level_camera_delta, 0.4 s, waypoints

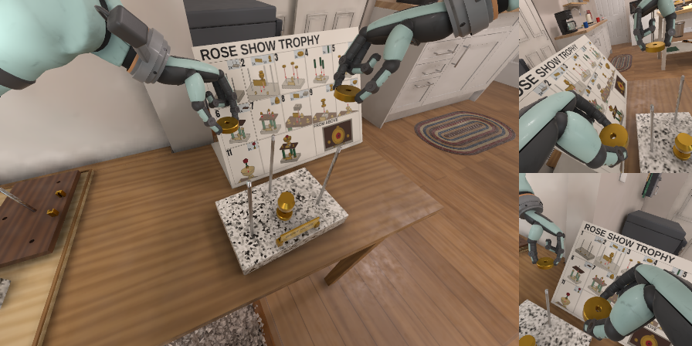R 132 122 283, -44 87 -23, -45 0 89, 21, tips 13 15 105, 13 59 106, 5 38 55. L -54 176 281, 42 86 -28, -55 0 -84, 20, tips 13 -15 104, 13 -58 105, 6 -38 54. Base. Head 0 21. Camera 371, 0 74 68, 100 0 0

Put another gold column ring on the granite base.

R501500500500500500485t500507499i501493499m500500500 L571477474501500499485t501485497i502514496m500500500 B500500500
